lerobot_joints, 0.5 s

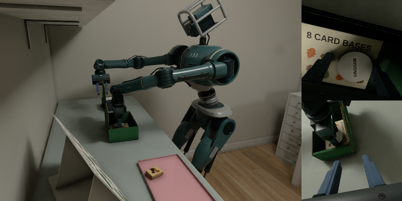R joints 77 42 -73 61 120 -78 -71, 588 -206 180, 3 70 -71, 99 -9 -4, 40. L joints 84 -3 -110 52 98 -71 51, 534 -24 27, -1 0 -100, -7 -100 0, 73. Torso joints 378. Base. Camera 770 1066 532, -35 -89 -30, -93 36 2
{"right_j1.pos": 76.6, "right_j2.pos": 41.7, "right_j3.pos": -73.1, "right_j4.pos": 60.6, "right_j5.pos": 119.9, "right_j6.pos": -77.5, "right_j7.pos": -70.7, "right_grip.pos": 36, "left_j1.pos": 83.8, "left_j2.pos": -2.6, "left_j3.pos": -110.2, "left_j4.pos": 52.5, "left_j5.pos": 97.6, "left_j6.pos": -70.7, "left_j7.pos": 50.5, "left_grip.pos": 66, "t1.pos": 378.3, "forward.pos": 0.0, "left.pos": 0.0, "turn_left.pos": 0.0}

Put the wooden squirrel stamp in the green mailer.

{"right_j1.pos": 76.6, "right_j2.pos": 41.7, "right_j3.pos": -73.0, "right_j4.pos": 60.6, "right_j5.pos": 119.8, "right_j6.pos": -77.6, "right_j7.pos": -70.6, "right_grip.pos": 36, "left_j1.pos": 91.6, "left_j2.pos": 2.9, "left_j3.pos": -107.6, "left_j4.pos": 63.9, "left_j5.pos": 98.4, "left_j6.pos": -74.7, "left_j7.pos": 55.5, "left_grip.pos": 59, "t1.pos": 377.4, "forward.pos": 0.0, "left.pos": 0.0, "turn_left.pos": 0.0}
